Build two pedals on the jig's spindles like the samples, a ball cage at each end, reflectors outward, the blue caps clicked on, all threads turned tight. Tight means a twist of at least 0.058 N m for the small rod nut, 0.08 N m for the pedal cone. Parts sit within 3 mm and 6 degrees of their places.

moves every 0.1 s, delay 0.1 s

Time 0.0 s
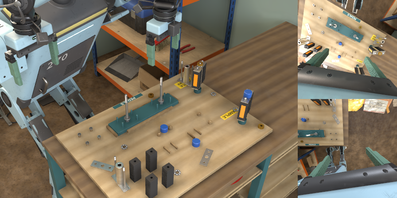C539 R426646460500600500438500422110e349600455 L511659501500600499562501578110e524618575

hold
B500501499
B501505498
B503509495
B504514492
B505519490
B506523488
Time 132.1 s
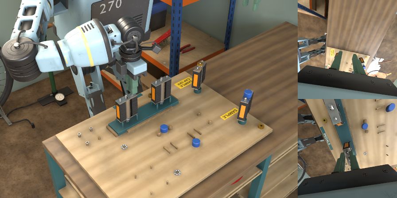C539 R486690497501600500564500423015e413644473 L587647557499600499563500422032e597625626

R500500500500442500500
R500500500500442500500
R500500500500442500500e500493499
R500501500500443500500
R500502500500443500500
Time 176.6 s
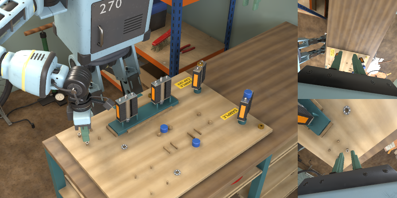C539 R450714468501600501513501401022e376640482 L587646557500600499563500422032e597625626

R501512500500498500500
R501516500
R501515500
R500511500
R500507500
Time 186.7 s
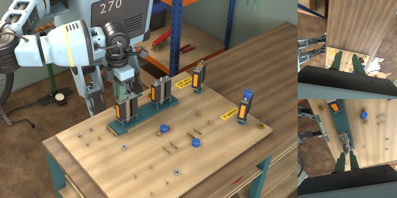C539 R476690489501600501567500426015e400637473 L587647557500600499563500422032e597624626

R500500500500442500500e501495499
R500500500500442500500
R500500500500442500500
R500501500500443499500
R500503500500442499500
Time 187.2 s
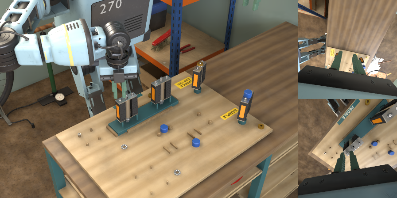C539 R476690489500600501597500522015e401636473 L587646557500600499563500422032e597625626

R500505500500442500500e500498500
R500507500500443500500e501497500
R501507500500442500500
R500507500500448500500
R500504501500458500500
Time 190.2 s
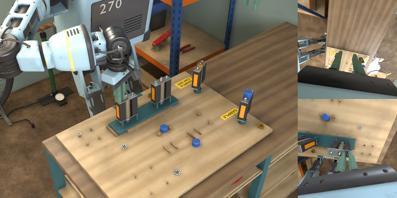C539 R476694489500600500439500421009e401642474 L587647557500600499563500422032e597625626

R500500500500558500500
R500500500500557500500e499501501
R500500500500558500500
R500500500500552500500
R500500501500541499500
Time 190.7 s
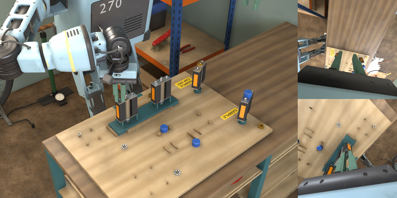C539 R476694489500600500401500514009e401643474 L587646557500600499563500422032e597624626

R500500500500527499500
R500500500500513500500
hold
hold
hold
R500500500500499500510
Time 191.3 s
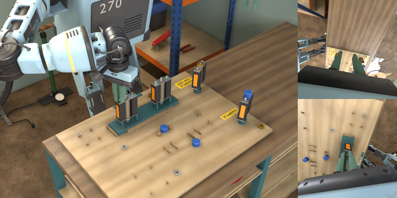C539 R476694489500600500411500546009e401645474 L587647557500600499563500422032e597624626

R500500500500500500506
hold
hold
R500498500500490500500
R500496500500473500500
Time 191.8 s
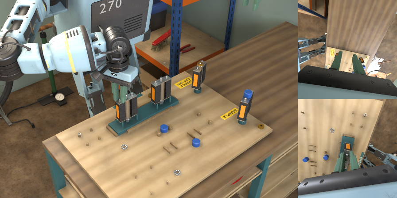C539 R476694489500600500411500545015e401645474 L587647557500600499563500422032e597624626

R500493500501458500500e500491498
R500492500501448500500
R500492500500444500500
R500496500500443500500
R500498500500442500500
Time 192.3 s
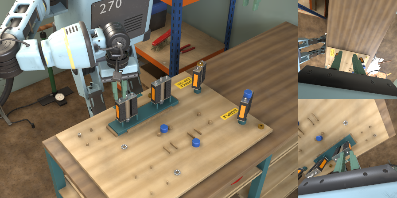C539 R476690489500600500407500462015e401642474 L587647557500600499563500422032e597624626

R500500500500442500500e500495499
R500500500500442500500
R500500500500442500500
R500500500500442500500
R500500500500443500500
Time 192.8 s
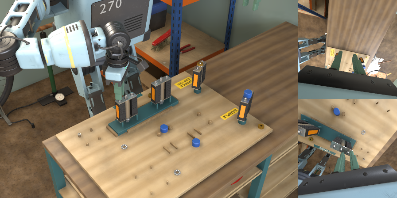C539 R476690489500600500489500401015e401640473 L587647557500600499563500422032e597625626

R500500500500442500500e499495499
R500500500500443500500
R500500500500443500500
R500500500500442500500
R500500500500442500500
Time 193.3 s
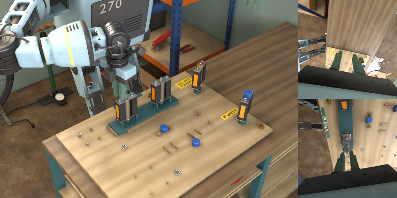C539 R476690489500600500581500442015e401638473 L587647557500600499563500422032e597625626

R500500500500443500500e500495500
R500501500500442500500
R500501500500442500500
R500504500500442500500
R500505500500442500500
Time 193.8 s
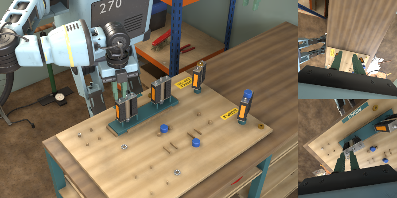C539 R476691489500600500590500543015e401637473 L587647557500600499563500422032e597624626

R500506500500443500500e500498499
R500507500500442500500e500497499
R500506500500447500500
R500503501500458500500
R500501500500473500485
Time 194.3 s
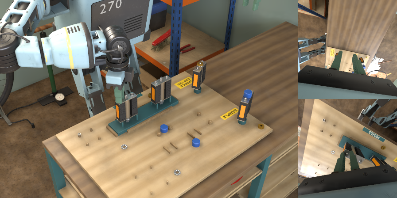C539 R476694489500600500512500599015e401637473 L587646557500600499563500422032e597625626

R500500500500488500500
R500500500500497500500
hold
R500500500500510500500
R500500500500527500500
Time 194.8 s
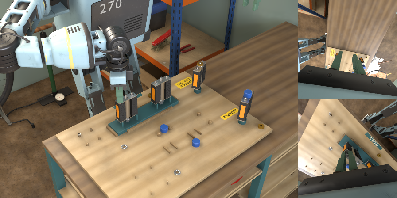C539 R476694489500600500496500600009e401637473 L587647557500600499563500422032e597625626

R500500500500542500500
R500500500500551500500e500501500
R500500500500556500500
R500500500500557500500
R500500500500557500500
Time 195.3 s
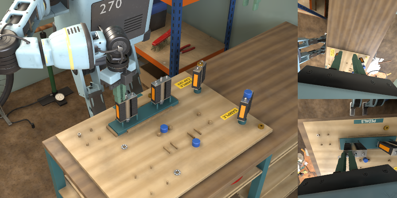C539 R476694489500600500573500568009e401638473 L587647557499600499563500422032e597625626

R500500500500558500500e500501500
R500500501500558500500
R500500501500558500500
R500500500501558500500
R500500500501558500500e500502501
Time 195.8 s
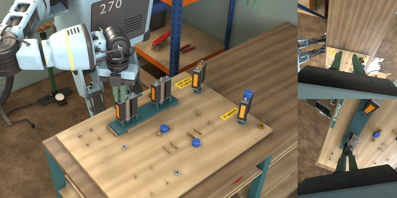C539 R476694489500600500595499469009e401640473 L587647557500600499563500422032e597625626

R500500501500557500500
R500500501500557500500
R500500501501558500500
R500500500501558500500e500502500
R500500500500558500500
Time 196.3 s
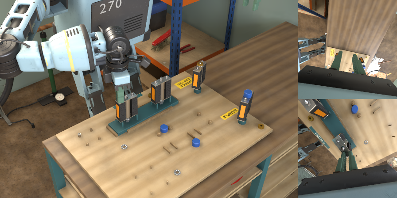C539 R476694489500600500519500402009e401642474 L587647557500600499563500422032e597624626

R500500500500557500500
R500500501500557500500
R500500500500557500500e500502501
R500500500500558500500
R501500500500559500500
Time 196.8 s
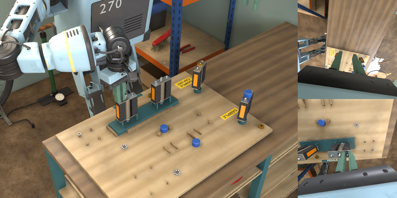C539 R476694489500600500424500435009e401644474 L587646557500600499563500422032e597624626

R500500501500558500500
R500500501500557499500e499502500
R500499500500552499500
R500499500501543500500
R500499500500528500500
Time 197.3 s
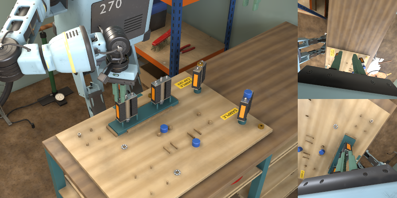C539 R476694489500600500405500530009e401645474 L587647557499600500563500422032e597625626

R500500500500512500500
hold
R500499500
hold
hold
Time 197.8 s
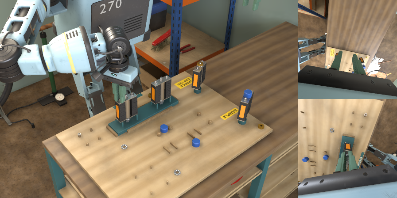C539 R476694489500600500411500546009e401646475 L587646557500600499563500422032e597625626

hold
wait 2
R500499500500500500510
R500499500500500500506
R500499501
hold
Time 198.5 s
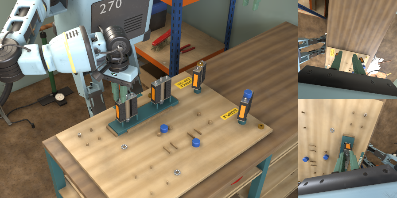C539 R476694489500600500411500546015e401646474 L587646557500600499563500422032e597625626

R500498500500491500500
R500496500500474500500
R500493500500458500500
R500492500500448500500
R500493500500444500500e500491498
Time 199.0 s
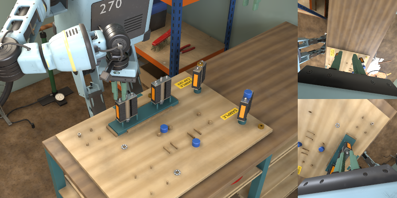C539 R476692489500600500400500503015e401645474 L587647557500600499563500422032e597625626

R500496500500443500500e499491499
R500497501501441500500e499494499
R500499501501442500500
R500501500500442500500
R500500499499442500500
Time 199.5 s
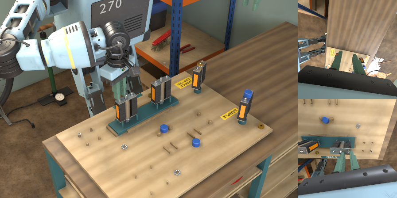C539 R476690490501600501449501414015e401642474 L587647557499600500563500422032e597625626

R499500500500443500500
R500500500500442500500e500495499
R500500500500443500500
R500500500500442500500
R500500500500442500500
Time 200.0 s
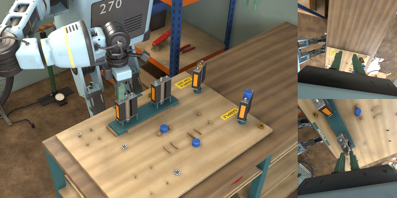C539 R476690489500600500550500413015e401640473 L587647557499600499563500422032e597625626

R500500500500442500500
R500500500500443500500e500495500
R500500500500442500500
R500500500500442500500
R500502500500442500500
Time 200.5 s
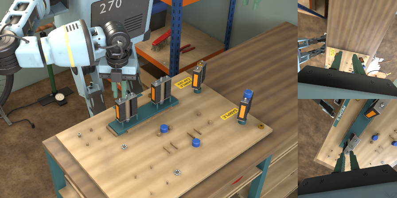C539 R476690489500600500600500502015e401639473 L587646557500600499563500422032e597624626

R500503500500442500500
R500505500500442500500e499497499
R500507500500442500500e499497499
R500507500500443499500e499499500
R500505500500448500500e499500500
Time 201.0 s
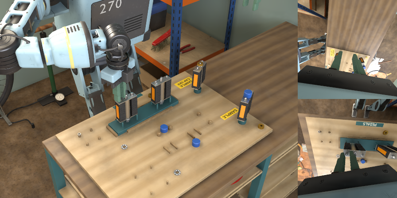C539 R476693489500600500547500588015e401638473 L587647557499600499563500422032e597625626

R500504501500457500500e500499500
R500501500500472500485
hold
hold
R500499500500500500500
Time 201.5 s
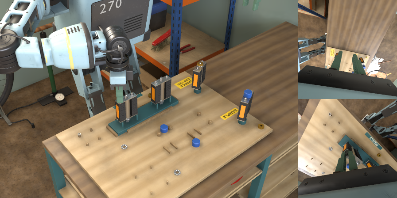C539 R476694489500600500495500600009e401638473 L587647557500600499563500422032e597624626

R500499500500509500500
R500500500500526500500
R500500500500542500500
R500500500500552500500
R500500500500556500500
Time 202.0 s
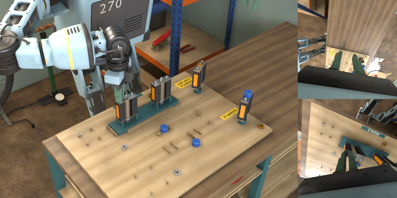C539 R476694489500600500538500592009e401639473 L587646557500600499563500422032e597624626

R500500501500558500500e500501500
R500500501500557500500
R500500501500558500500
R500500501501558500500
R500500501501557500500
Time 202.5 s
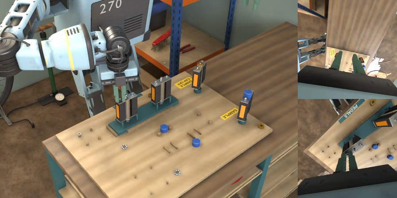C539 R476694489501600500599499511009e401640473 L587647557500600499563500422032e597625626

R500500501500557500500e500501500
R500500501500558500500
R500500501501558500500
R500500501501558500500
R501500500500558500500e501502500
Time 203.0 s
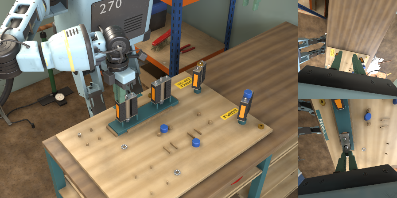C539 R476694489501600500558500419009e400642474 L587647557500600499563500422032e597625626

R501500500500558500500
R500500501501558500500
R500500501501558500500
R500500500500557500500
R500500500500557500500e500502500
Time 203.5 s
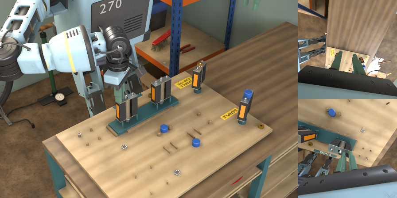C539 R476694489500600500458500409009e401644474 L587647557500600499563500422032e597625626

R500500501500558500500
R500499500500558500500
R500499500500558500500
R500500500500558500500e499502501
R500500500500552500500
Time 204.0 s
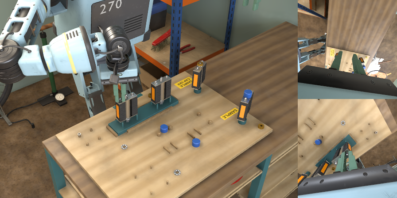C539 R476694489500600500400500494009e401647474 L587646557500600499563500422032e597625626

R500499500500542499500
R500499500500527500500
R500499500500512500500
R500499501500503500500
hold
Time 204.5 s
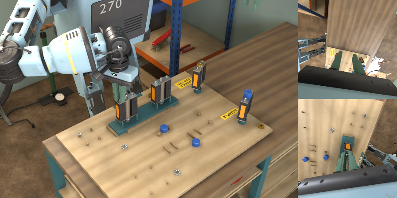C539 R476694489500600500411500546009e401648475 L587647557500600499563500422032e597625626

R500500500
R500500500501500500510
R500499500501500500506
R500499500500499500500
R500498500500485500500
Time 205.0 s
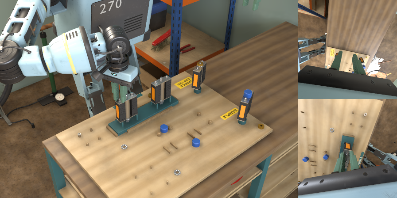C539 R476694489500600501411500546015e401648475 L587646557500600499563500422032e597624626

R500495500500468500500
R500493500500455500500
R500492500500447500500
R500494500500443500500e500491498
R500496501500442500500e500491498
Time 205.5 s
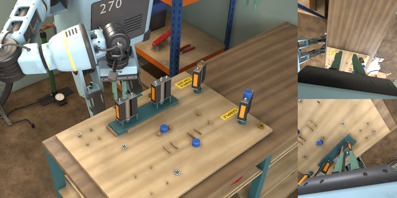C539 R476691489500600500403500476015e401646474 L587647557499600499563500422032e597625626

R500498500500442500500e499494499
R500500500500442500500
R500500500500442500500
R500500500500442500500
R500500500500442500500
